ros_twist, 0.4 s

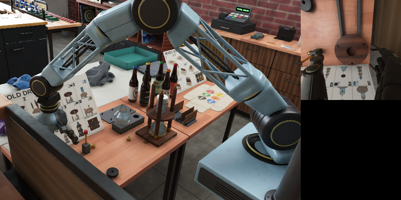R 685 423 104, 0 0 -100, 7 100 0, 152, tips 0 -94 175, 30 92 177, 0 91 178, -30 92 178. Base. Camera -95 791 772, 58 -67 -46, -72 -69 10

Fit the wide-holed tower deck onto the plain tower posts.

twist: {linear: {x: 0.003, y: 0.010, z: -0.013}, angular: {x: -0.01, y: 0.00, z: 0.11}}
gripper: {position: 0.152}
thumb: {thumb_x: 0.000, thumb_y: 0.000, thumb_z: 0.000}
index: {index_x: 0.000, index_y: 0.000, index_z: 0.000}
middle: {middle_x: 0.000, middle_y: 0.000, middle_z: 0.000}
ring: {ring_x: 0.000, ring_y: 0.000, ring_z: 0.000}
cmd_vel: {linear: {x: 0.000, y: 0.000}, angular: {z: 0.000}}
